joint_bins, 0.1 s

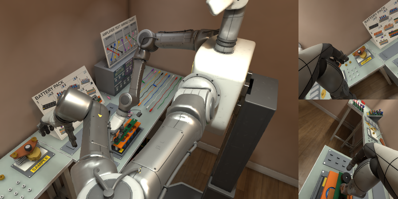R joints 79 20 -128 94 -11 -16 99, 459 95 102, 1 -1 -100, 20 98 -1, 22, tips 14 24 134, 16 78 136, 7 47 79, -11 44 70. L joints -16 97 6 144 53 -58 64, 464 402 423, 0 0 -100, -100 0 0, 104, tips 9 10 133, 25 -112 135, 7 -113 135, -11 -113 131. Torso joints 929. Base. Camera -19 739 1013, 33 -71 -62, -89 -46 5

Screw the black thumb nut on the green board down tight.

129 123 130 110 120 168 105 55 128 128 128 128 128 128 128 128 129 128 128 128 127 128 129 128 128 128 128 255 128 128 128 128 128 128 128 128 128 128 128 128 128 128 128 128
